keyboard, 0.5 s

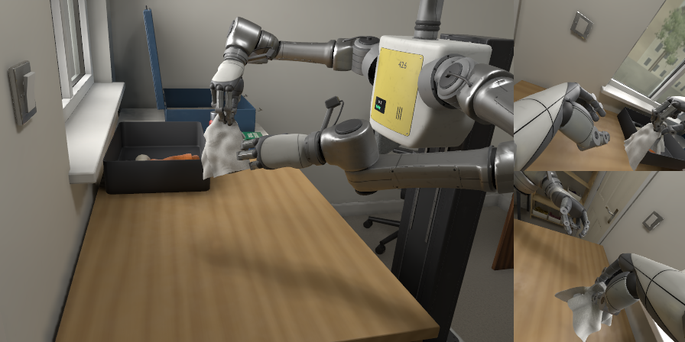R -60 272 1075, 0 100 1, -37 1 -93, 1, tips 18 45 132, 25 64 136, 8 62 134, -11 47 60. L 14 291 871, -36 41 84, 92 0 39, 29, tips 15 -28 135, 26 -73 135, 7 -73 135, -11 -43 71. Base. Camera 551, 2 36 93, 100 -5 0

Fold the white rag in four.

R> a5 r43 s9 e13 x1
